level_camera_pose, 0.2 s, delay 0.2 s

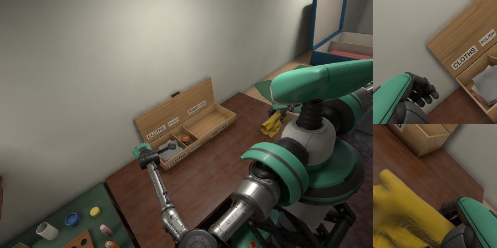R 454 856 945, -1 100 1, -75 -1 66, 39, tips 16 21 124, 21 76 125, 4 75 125, -13 73 122, -28 72 109. L -276 664 564, -15 95 26, 48 30 -83, 49, tips 15 -14 124, 21 -79 125, 4 -79 125, -13 -79 121, -28 -82 109. Base. Camera 1692, -10 65 75, 99 15 0
R613714486499600501425499566039t500500500i500500500m500500500r500500500l500500500 L431666391485595526548530417049t500500500i500500500m500500500r500500500l500500500 B500500500

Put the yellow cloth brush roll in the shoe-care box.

R613708487499600501425499566024t500514497i500493499m500496499r500497499
